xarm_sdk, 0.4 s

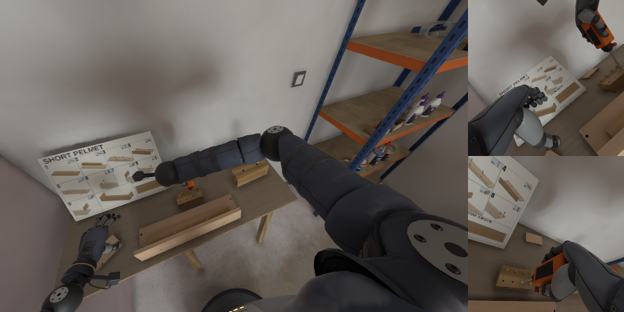R 582 -16 1037, 6 -5 -100, 94 -33 8, 36, tips 4 20 123, 21 69 125, 5 73 125, -12 76 122, -27 69 109. L 508 260 970, 57 -19 -80, -78 19 -60, 76, tips 15 -1 124, 21 -92 125, 4 -92 125, -13 -93 121, -27 -92 108. Base. Camera 124 -33 1602, 63 -28 -72, -41 -91 0
right.set_servo_cartesian([582.3, -15.9, 1037.2, 175.6, 1.6, 70.7])
right.set_gripper_position(315)
right.move_thumb(3.8, 20.4, 123.1)
right.move_index(21.0, 68.6, 125.0)
right.move_middle(5.2, 73.3, 125.5)
right.move_ring(-11.9, 76.2, 121.7)
right.move_little(-27.1, 69.1, 109.3)
left.set_servo_cartesian([507.8, 259.9, 970.4, -143.1, -1.9, -105.4])
left.set_gripper_position(673)
left.move_thumb(14.9, -1.0, 124.1)
left.move_index(21.1, -92.1, 125.2)
left.move_middle(4.5, -91.8, 124.9)
left.move_ring(-12.9, -92.7, 121.1)
left.move_little(-27.1, -92.3, 108.1)
base.move(0.0, 0.0, 0.0)

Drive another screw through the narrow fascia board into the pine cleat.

right.set_servo_cartesian([581.9, -15.4, 1038.1, 175.2, 1.8, 67.2])
right.set_gripper_position(180)
right.move_thumb(9.4, 53.1, 113.5)
right.move_index(20.5, 54.2, 120.8)
right.move_middle(4.7, 62.6, 122.5)
right.move_ring(-11.6, 71.3, 120.7)
right.move_little(-27.1, 68.9, 109.3)
left.set_servo_cartesian([507.5, 260.0, 970.7, -143.1, -1.9, -105.5])
left.move_thumb(15.0, -1.0, 124.1)
left.move_index(21.2, -92.2, 125.2)
left.move_middle(4.5, -92.0, 124.9)
left.move_little(-27.4, -94.3, 108.0)
